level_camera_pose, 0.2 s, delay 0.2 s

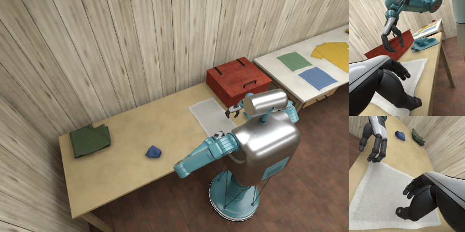R 416 1375 1064, 0 100 0, -100 0 4, 35, tips 15 22 124, 21 72 125, 4 72 125. L 317 1437 882, 38 91 15, -37 30 -88, 56, tips 15 -7 124, 21 -75 125, 4 -80 125. Base. Camera 2299, -3 78 62, 100 4 0
R604844516500600500400500504035t500500500i500500500m500500500 L579859471538591515463530412056t500500500i500500500m500500500 B500500500

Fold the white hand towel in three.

R607847514500600500404500528035 L576859475525596513471520406034t500486499i500509499m500510499
